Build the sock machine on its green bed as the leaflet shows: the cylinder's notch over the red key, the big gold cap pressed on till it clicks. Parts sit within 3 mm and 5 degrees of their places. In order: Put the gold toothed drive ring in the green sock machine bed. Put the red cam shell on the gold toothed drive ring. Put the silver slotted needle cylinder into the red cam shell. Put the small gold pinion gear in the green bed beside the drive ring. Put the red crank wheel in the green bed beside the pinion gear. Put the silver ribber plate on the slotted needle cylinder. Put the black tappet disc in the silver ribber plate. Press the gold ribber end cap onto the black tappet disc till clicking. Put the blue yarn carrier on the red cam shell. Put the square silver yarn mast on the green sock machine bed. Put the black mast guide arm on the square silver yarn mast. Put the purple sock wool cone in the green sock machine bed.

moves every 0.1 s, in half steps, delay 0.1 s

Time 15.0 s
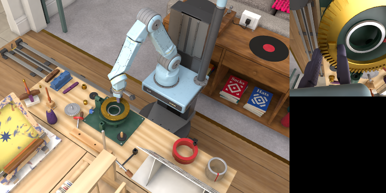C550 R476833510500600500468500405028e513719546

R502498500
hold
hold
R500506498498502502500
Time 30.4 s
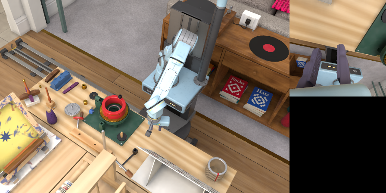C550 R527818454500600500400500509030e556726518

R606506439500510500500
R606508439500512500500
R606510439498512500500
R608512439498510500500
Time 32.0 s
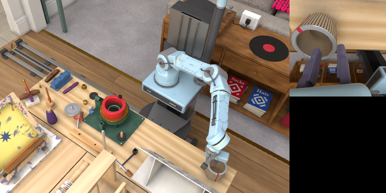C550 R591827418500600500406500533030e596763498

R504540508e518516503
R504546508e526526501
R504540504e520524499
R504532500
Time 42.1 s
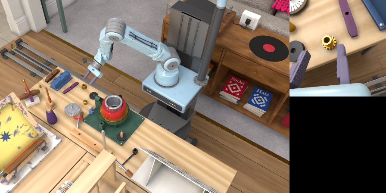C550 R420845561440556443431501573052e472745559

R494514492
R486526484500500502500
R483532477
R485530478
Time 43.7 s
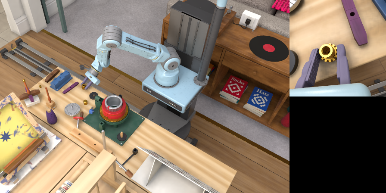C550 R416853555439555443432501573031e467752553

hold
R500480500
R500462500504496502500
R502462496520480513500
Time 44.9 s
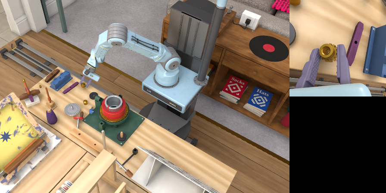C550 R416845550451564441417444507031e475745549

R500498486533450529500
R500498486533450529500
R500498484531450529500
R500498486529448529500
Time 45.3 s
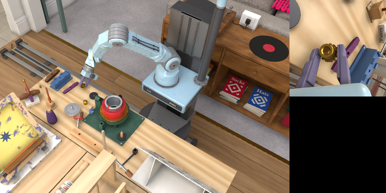C550 R416844547459569441438431463031e476744547

R500500486529446529500
R500500486527446529500e502502492
R500500484525446529500
R500502486525446531500
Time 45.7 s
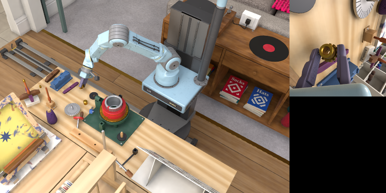C550 R416844543467573440475432431031e477744546

R500502488523446531500
R500502486521444529500
R500502486521444529500
R500502486519444531500
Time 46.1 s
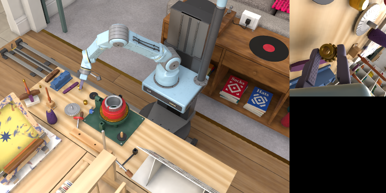C550 R416845540475577441522445420031e476744546

R500502486517442531500
R500504488517442529500
R500504486515442528500
R500506486513442528500
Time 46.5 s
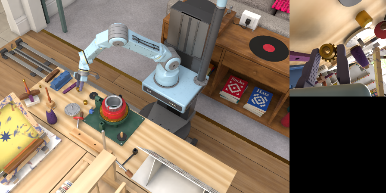C550 R417845537484580442570468437031e476744548

R500506488513442528500e494506502
R500508488511440528500e492508502
R500510486509440528500
R500516490507448524500
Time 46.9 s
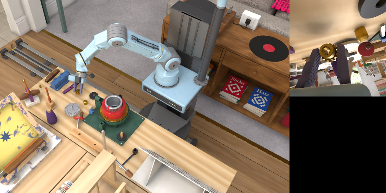C550 R417847534492582443594487468031e474745548

R500520494505458520500
R500522496504476512500
R500522498500492504500
R500514500
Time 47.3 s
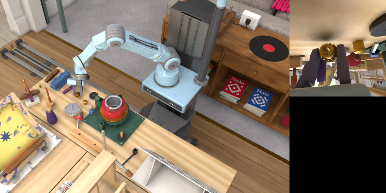C550 R417851533496583444600500493031e472748550

hold
hold
hold
R500500500500500500521
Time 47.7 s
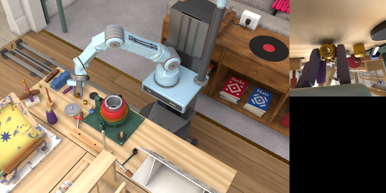C550 R417853533496583444600500493031e471749550

hold
hold
hold
R502498500504500500500
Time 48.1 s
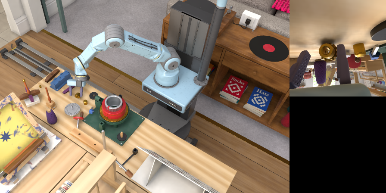C550 R417853533496583444600500493052e471749550

R504492500520500499500
R508486500536500497500
R506486494552500496500
R502492494560500496500e547516387
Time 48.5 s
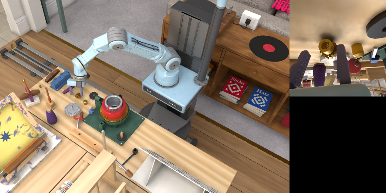C550 R418851533497592460600500493052e475747544

R500498490558500496500e543534387
R500500492550500495500e533540407
R500502496532500497500
R500502498
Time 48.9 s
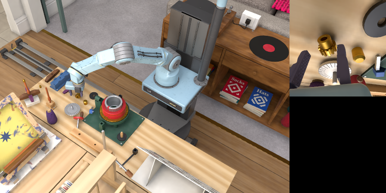C550 R418850532500600499600500493052e484753520

hold
hold
R498510498500500494500
R496518500498500488460
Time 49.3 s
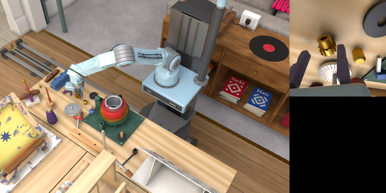C550 R418851532501600500600499493052e484754520

R496516500500500490460
R498504500500500496460
R502500498500498500460
R500502500500500500467
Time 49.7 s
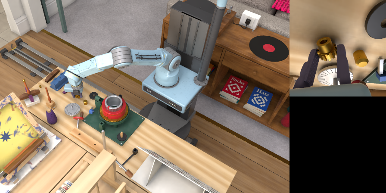C550 R417853532506600500600494493031e481757521

R500500500500500500500
hold
hold
R502480500
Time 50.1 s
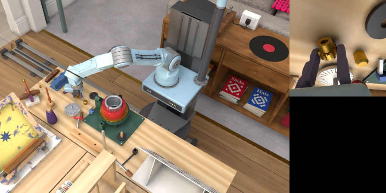C550 R417853532506600500600494493031e481757521

R506456498500496500500
R520432491502484498500
R539420481504468496500e552444500
R561414470506454496500e570434498
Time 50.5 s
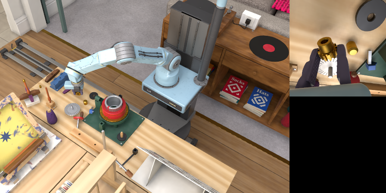C550 R420842530507600501600493501031e485751522

R579416460506442494500e582428502
R591430455506434490500e582434506
R593446453506432488500e578444508
R595462453506432486500
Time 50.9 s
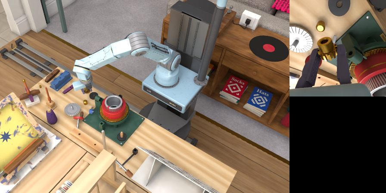C550 R438826522509599509589488544031e501736522

R591476455506432484500
R575496462506442486500
R555510472504458490500
R530510485502476494500
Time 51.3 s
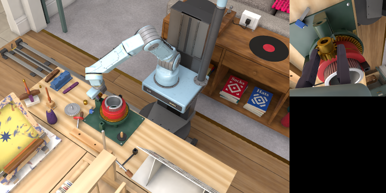C550 R455823513512598519559478577031e514729524

hold
hold
hold
R500508500498500500500
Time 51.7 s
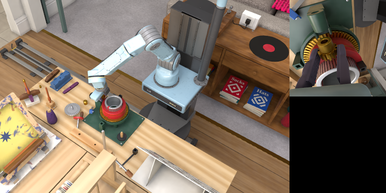C550 R458823512512597520553477581031e515728524

R500518500
R498520500498502500500
R498520500
R500524500e494512486
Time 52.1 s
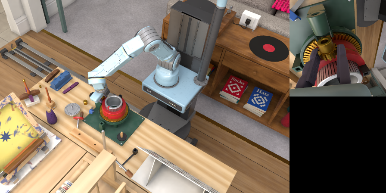C550 R458828512513597519554478581031e513730523

R502530500e493516482
R500526500
R500520500
hold
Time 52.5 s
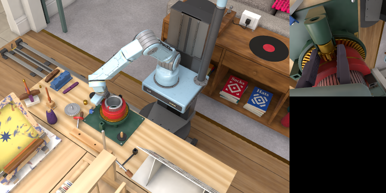C550 R458833512513597519554478581031e512732520

hold
hold
R500502500500500500513
hold
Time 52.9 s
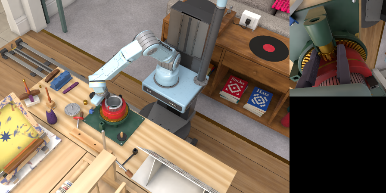C550 R458834512513597518554478581034e512732520

hold
hold
R500496500
R500486500
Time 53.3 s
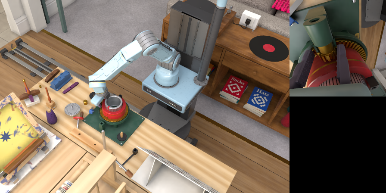C550 R458834512513597518554478581044e512732520

R500472500
R498460498
R496458496
R498474496
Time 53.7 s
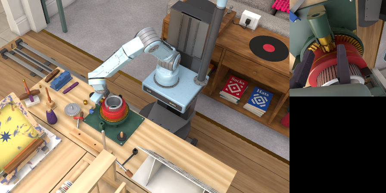C550 R457827512512598518554478581044e514730522

R500490498
hold
hold
R482492489502516496506
R465486479502534494514
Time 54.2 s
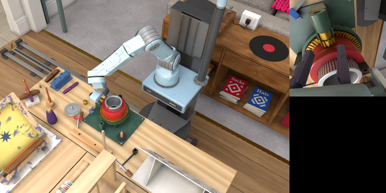C550 R457825512512597518554478581044e514729524

R449486468504546492500e457544469
R441490462506556490509
R435500458510558490500
R433508460512558490505
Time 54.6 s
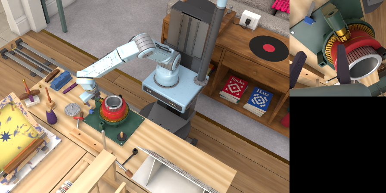C550 R448822505524596516576471559064e506737518

R437516460512558488500
R437524460514560486503
R441532462516558486500
R449540462518554487500
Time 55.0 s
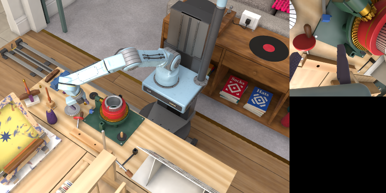C550 R433824496538592512590460518072e489755513

R463542469516546488500
R475538477512536492500
R486522490506518496500
R496508498502506498500
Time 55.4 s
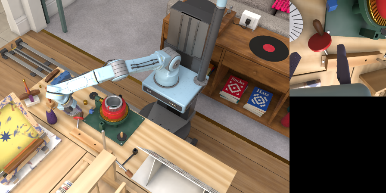C550 R425832490549587508586453481072e475775514

hold
hold
R504520496500498504500e515504482
R510540494498498508500e521502471
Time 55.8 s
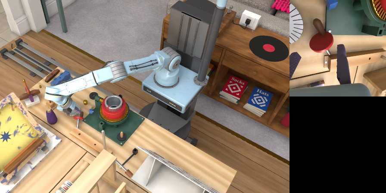C550 R424834489550586507585453479072e474777515

R514548492498498506500e523502473
R512540500500498504500e517504478
R510534502
R508526502
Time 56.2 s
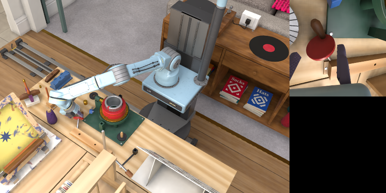C550 R427842489546588507588456480072e478778509

R504514502
hold
hold
R500500500500500500460
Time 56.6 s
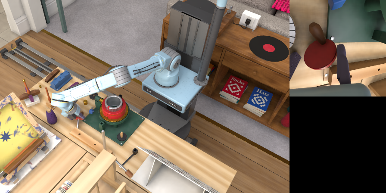C550 R428846489546589507588456480072e479778508

R500500500500500500460
R500500500500500500460
R500500500500500500460
R500500500500500500490
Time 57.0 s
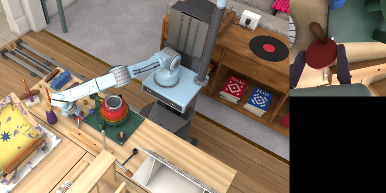C550 R428846489546589507588456480057e479778508

R500500500500500500490
R500500500500500500490
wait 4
R500480502
R500460506496496502500
